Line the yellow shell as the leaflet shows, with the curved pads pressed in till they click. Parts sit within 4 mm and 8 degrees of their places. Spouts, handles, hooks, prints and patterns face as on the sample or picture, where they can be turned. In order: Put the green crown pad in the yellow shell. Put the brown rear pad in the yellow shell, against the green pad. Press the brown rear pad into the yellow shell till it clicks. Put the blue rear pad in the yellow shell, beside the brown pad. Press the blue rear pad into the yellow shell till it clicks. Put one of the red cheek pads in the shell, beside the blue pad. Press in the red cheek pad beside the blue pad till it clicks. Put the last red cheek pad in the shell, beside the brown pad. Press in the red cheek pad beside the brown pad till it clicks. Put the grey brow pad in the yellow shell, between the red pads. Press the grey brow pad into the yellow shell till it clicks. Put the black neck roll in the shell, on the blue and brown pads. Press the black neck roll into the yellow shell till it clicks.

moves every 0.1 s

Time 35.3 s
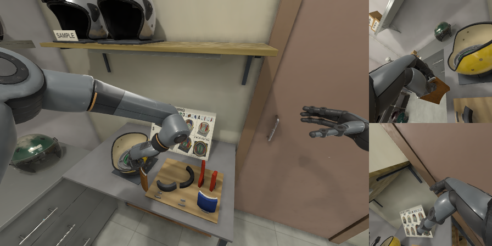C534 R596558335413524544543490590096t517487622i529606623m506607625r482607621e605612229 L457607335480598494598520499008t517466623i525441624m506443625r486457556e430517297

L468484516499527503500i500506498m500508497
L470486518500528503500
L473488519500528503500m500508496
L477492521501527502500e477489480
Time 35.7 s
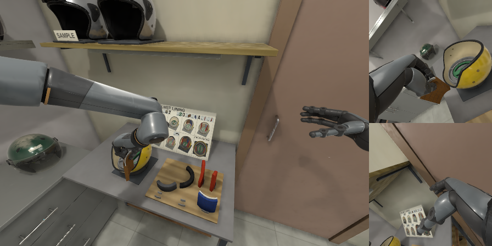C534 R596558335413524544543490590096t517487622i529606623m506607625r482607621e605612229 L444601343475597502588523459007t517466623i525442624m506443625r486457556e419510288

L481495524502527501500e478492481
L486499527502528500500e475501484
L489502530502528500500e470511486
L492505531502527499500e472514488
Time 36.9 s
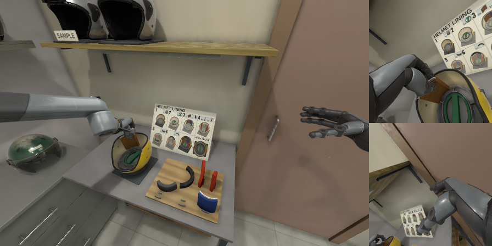C534 R596559335413524544543490590096t517487622i529606623m506607625r482607621e605612228 L435607381499597525501525403007t517466623i525442624m506443625r486457556e396523279

L500505510501506498500e497511504
L500505505t501488496i500504498m500506497
L500505502500501499500t501490497i500503499m500505498
L500505500
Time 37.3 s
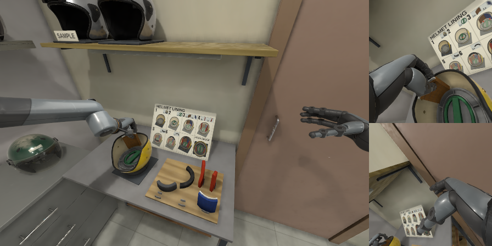C534 R596559335413524544543490590096t517487622i529606623m506607625r482607621e605612228 L435610384503597525493525404007t517466623i525442624m506443625r486457556e396526281

L500504500
L500502500
L500501500
hold
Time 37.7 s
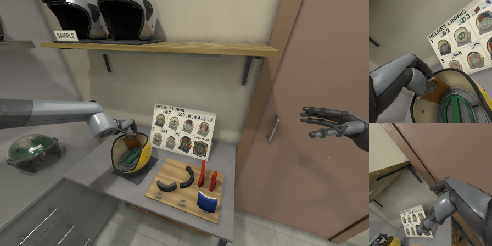C534 R596559335413524544543490590096t517487622i529606623m506607625r482607621e605612228 L435611384503597525493525404008t517466623i525441624m506443625r486457556e396527281

hold
hold
L500501500
L500501500499502500500
L500501500498503500500
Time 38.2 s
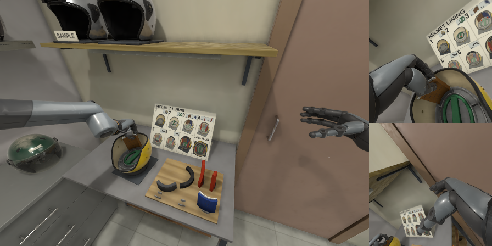C534 R596559335413524544543490590096t517487622i529606623m506607625r482607621e605612228 L435612384504597524491524403008t517466623i525441624m506443625r486457556e396527281

L500501500
L501503500499502500500e497507500
L501505500e496509500
L499505500500500500500e498506501
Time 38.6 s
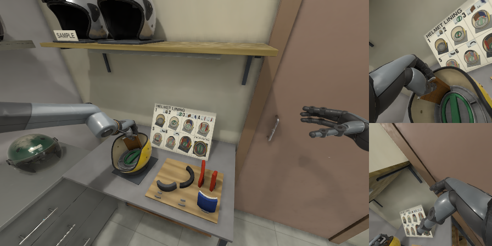C534 R596559335413524544543490590096t517487622i529606623m506607625r482607621e605612229 L436613384504597523489523403008t517466623i525441624m506443625r486457556e395529282

L499504500501498500500
L498503499500496500500
L498501500500494500500
L500501501500496501500
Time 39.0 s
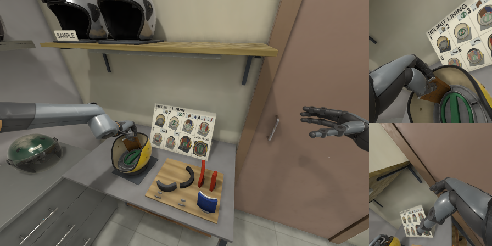C534 R596559335413524544543490590096t517487622i529606624m506607625r482607621e605612229 L435614385503597523495523403008t517466623i525441624m506443625r486457556e395529282

L502502501500499502500
L504503501499501504500
L506504501498502505500
L506502501498502506500
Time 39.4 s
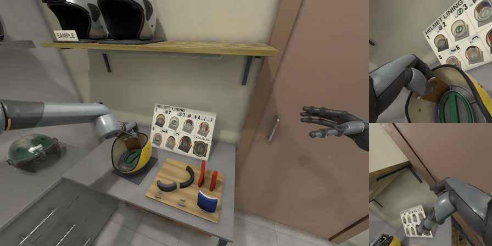C534 R596559335413524544543490590096t517487622i529606623m506607625r482607621e605612228 L436616385497598521492521403008t517466623i525441624m506443625r486457556e397529284

L505501501498502505500
L503500501499501503500
hold
L500500499
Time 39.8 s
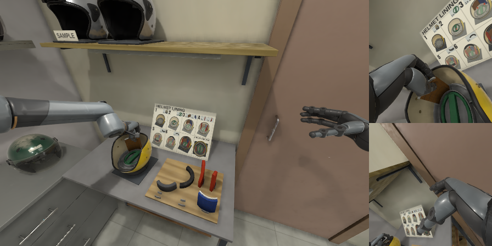C534 R596559335413524544543490590096t517487622i529606624m506607625r482607621e605612228 L437616385493598520490520402008t517466623i525441624m506443625r486457556e399529286

hold
L500500500t500493498i500503499m500505498
Lt500498499i500501499m500502499
Lt500501500i500499500m500499500
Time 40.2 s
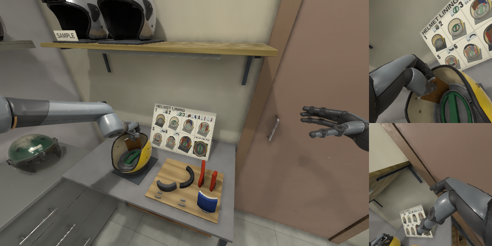C534 R596559335413524544543490590096t517487622i529606623m506607625r482607621e605612228 L437616385493598520490520402009t517467623i525441624m506443625r486457556e399529286

Lt500501500i500498500m500498500
Lt500501500i500498500m500498500
Lt500502500i500497500m500497500
Lt500503500i500497500m500497500
Li500499500m500496500
